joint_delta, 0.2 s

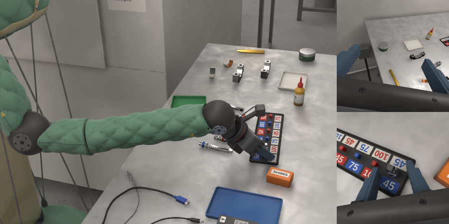R joints 22 0 -21 80 28 -60 151, 879 64 27, 48 51 -72, 73 -68 0, 46. L joints 111 28 123 104 -64 -101 22, 551 800 321, 87 -27 -41, -33 -94 -10, 110. Torso joints 916. Camera 1130 -1003 816, -39 76 -52, 90 43 -5

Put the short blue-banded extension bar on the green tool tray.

R501500499500497494503460
